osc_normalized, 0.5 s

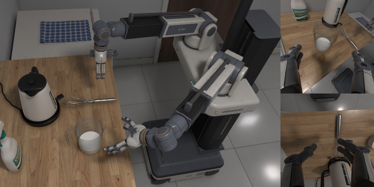R 624 16 167, 8 0 -100, -1 100 0, 54, tips 0 -36 146, 12 34 147, -12 34 147. L 594 394 187, 59 -54 -60, -56 -81 17, 126, tips 0 75 145, 12 -74 147, -12 -74 147. Camera 698 953 1113, -20 -62 -76, -97 20 9

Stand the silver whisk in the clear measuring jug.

[-0.064, 0.237, -0.286, 0.000, -0.020, 0.003, 0.11, 0.000, 0.000, 0.000, 0.000, 0.000, 0.000, 0.000, 0.000, 0.000, 0.082, 0.013, -0.212, -0.232, -0.442, -0.256, -1.00, 0.000, 0.000, 0.000, 0.000, 0.000, 0.000, 0.000, 0.000, 0.000]
